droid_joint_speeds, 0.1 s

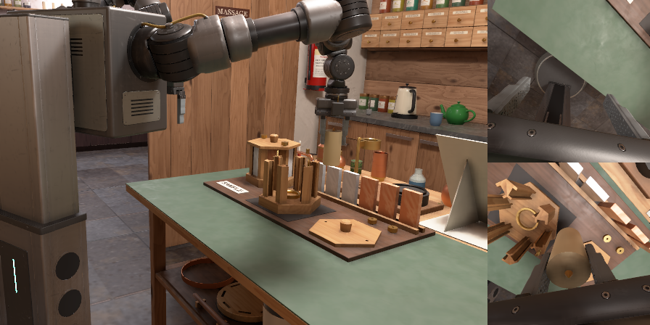R joints 116 52 -124 91 -77 15 98, 528 -460 1034, 1 0 -100, 48 -88 1, 49. L joints 126 -5 -104 128 -55 18 -136, 317 -4 1076, 0 0 -100, 0 -100 0, 110. Torso joints 777. Base. Camera -671 -883 1252, 83 50 -23, 52 -85 3

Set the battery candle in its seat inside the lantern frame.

[0.09, -0.33, 0.18, 0.47, 0.02, 0.10, 0.79, 0.65, 0.01, -0.01, 0.01, -0.03, 0.00, 0.04, -0.01, 0.00, -0.008, 0.000, 0.000, 0.00]
